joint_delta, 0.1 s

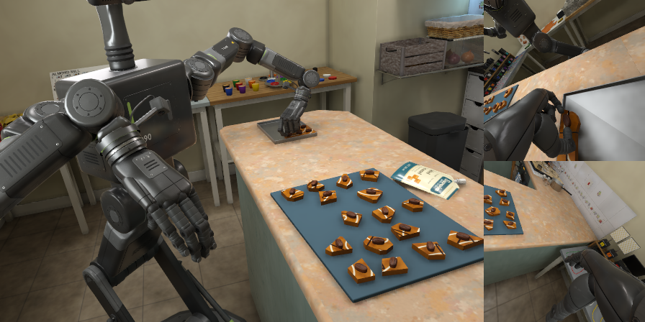R joints 66 64 -41 130 -113 97 -127, 400 -266 1133, 0 0 -100, 100 0 0, 96, tips 15 -12 123, 21 106 124, 4 106 125, -13 107 122, -28 104 102. L joints 55 108 -92 80 134 -86 -145, 110 604 929, 0 0 -100, 22 98 0, 18, tips 17 -23 108, 17 -68 108, 7 -44 64, -10 -42 57, -22 -42 52. Torso joints 355. Base. Camera 773 -568 1458, -56 72 -42, 81 57 -10

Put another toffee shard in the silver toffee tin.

L503509539518491476534502t500501499i500497500m500501508r500503505l501502505 B500500500
